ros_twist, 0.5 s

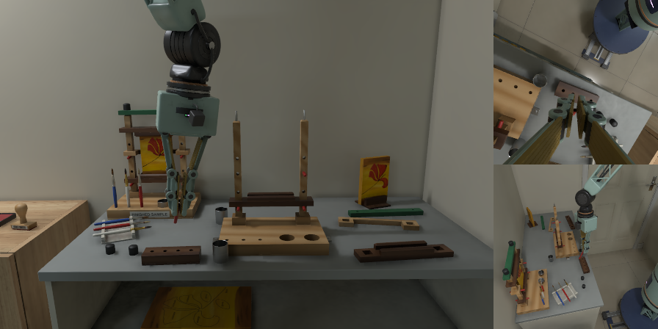R 588 177 140, -9 11 -99, -85 52 13, 6. Base. Camera 133 -440 402, 72 65 -23, 67 -74 -2

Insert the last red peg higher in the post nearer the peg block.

twist: {linear: {x: 0.056, y: -0.041, z: 0.018}, angular: {x: 0.59, y: -0.26, z: -0.30}}
gripper: {position: 0.000}
cmd_vel: {linear: {x: 0.000, y: 0.000}, angular: {z: 0.000}}
